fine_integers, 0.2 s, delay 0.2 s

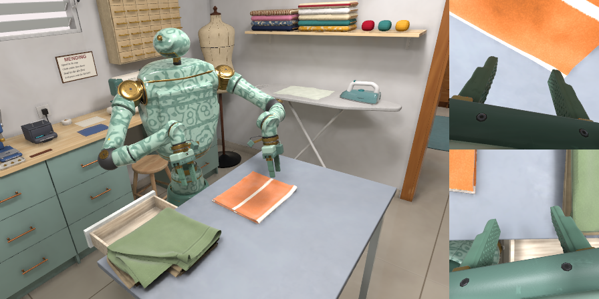R 426 -149 950, 42 1 -91, 55 -79 25, 64. L 558 185 944, 26 0 -97, -55 82 -15, 64. Base. Camera 1444 -532 1598, -79 43 -43, 50 86 -5
42574,-14899,94963,27884,9455,6167,6402,55835,18491,94363,-8567,27618,-1176,6400,0,0,0

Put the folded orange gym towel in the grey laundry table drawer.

42789,-7165,94823,29768,6888,4336,6402,57963,17671,93614,-6397,28633,-350,6400,12,7,2
